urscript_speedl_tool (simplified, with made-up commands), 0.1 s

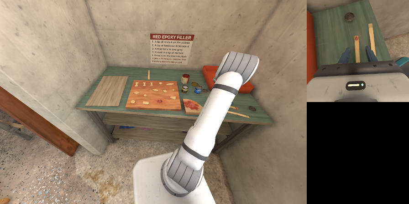R 587 561 532, 63 75 -18, -28 0 -96, 48. Base. Camera 627, 0 73 68, 100 0 0

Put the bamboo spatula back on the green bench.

speedl(in_tool([0.069, 0.047, -0.155, 0.02, -0.57, -0.02]), a=5)
rq_move(64)
set_base([0.000, 0.000, 0.00])
